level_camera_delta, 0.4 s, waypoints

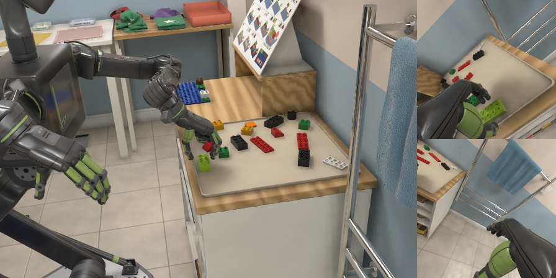R -271 437 656, 0 100 0, 100 0 -1, 96, tips 15 -12 123, 21 106 124, 4 106 125, -13 107 122, -28 104 102. L -61 634 1106, -1 100 1, -99 -1 -11, 47, tips 15 -16 124, 24 -78 125, 7 -77 125, -10 -40 66, -22 -39 60. Base. Camera 679, -3 47 88, 100 6 0

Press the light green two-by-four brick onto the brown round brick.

R500500500500500500500 L499500502t500500500i500499500r500500500l500500499 B500500500
